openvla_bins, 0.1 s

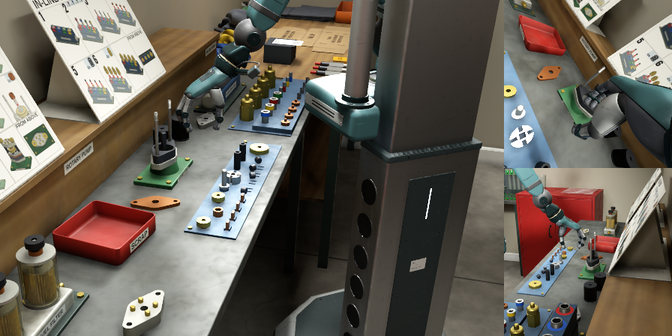R -117 -101 1490, -3 91 41, -97 7 -21, 49, tips 15 15 124, 21 79 125, 4 79 125. Base. Camera 1472, 3 -91 -42

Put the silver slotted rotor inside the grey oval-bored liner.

137 139 127 129 123 128 130 128 128 128 128 128 128 128 128 128 128 128 128
